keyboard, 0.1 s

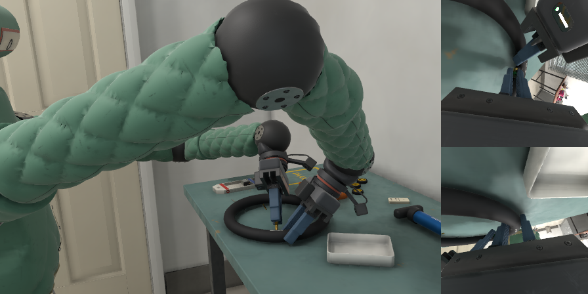R 119 409 865, -64 77 -4, 7 0 -100, 24. L 98 391 914, -7 71 -70, -27 -69 -67, 9. Camera 426, -2 24 97, 100 6 0

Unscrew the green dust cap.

R> x24 L> i1 q8 j8 x9
